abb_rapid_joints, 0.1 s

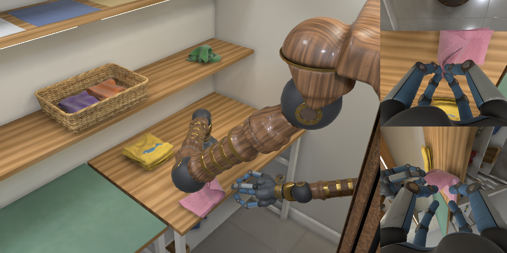R joints -13 -32 -15 100 -89 -16 -44, 459 -41 104, 90 19 -38, -40 69 -61, 44, tips 0 -32 179, 31 0 179, 0 31 178, -31 0 179. L joints 24 43 -86 81 46 -81 12, 629 -25 129, 0 -10 -99, -71 70 -7, 8, tips 0 14 175, 11 -3 174, 1 -14 174, -14 0 174. Torso joints 580. Base. Camera -220 915 1196, 59 -59 -55, -72 -70 -3
T_ROB_R: MoveAbsJ [-13.3,-32.2,-14.7,100.4,-89.3,-15.9,-43.8], vmax, fine, tool0;
T_ROB_R: g_MoveTo 43.6;
T_ROB_R: Set_thumb [0.0,-31.9,178.9];
T_ROB_R: Set_index [31.2,0.3,178.5];
T_ROB_R: Set_middle [0.3,31.3,178.3];
T_ROB_R: Set_ring [-31.2,0.1,178.7];
T_ROB_L: MoveAbsJ [24.3,42.7,-85.9,80.7,45.8,-81.0,11.6], vmax, fine, tool0;
T_ROB_L: g_MoveTo 7.9;
T_ROB_L: Set_thumb [0.0,13.9,175.2];
T_ROB_L: Set_index [11.1,-3.5,173.7];
T_ROB_L: Set_middle [0.5,-13.5,174.3];
T_ROB_L: Set_ring [-13.6,-0.3,174.4];
Set_torso [579.7];
Set_base [0.0,0.0,0.0];

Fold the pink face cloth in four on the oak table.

T_ROB_R: MoveAbsJ [-16.0,-31.4,-14.7,98.0,-101.1,-20.4,-32.3], vmax, fine, tool0;
T_ROB_R: g_MoveTo 43.9;
T_ROB_R: Set_thumb [0.0,-31.2,178.9];
T_ROB_R: Set_index [31.6,0.3,178.7];
T_ROB_R: Set_middle [0.3,31.6,178.5];
T_ROB_R: Set_ring [-31.6,0.1,178.9];
T_ROB_L: MoveAbsJ [20.3,43.8,-85.3,78.4,45.1,-82.6,13.7], vmax, fine, tool0;
T_ROB_L: g_MoveTo 0.0;
T_ROB_L: Set_thumb [0.0,-9.7,158.6];
T_ROB_L: Set_index [-20.4,0.3,148.3];
T_ROB_L: Set_middle [-0.4,18.9,149.2];
T_ROB_L: Set_ring [20.0,-0.1,147.9];
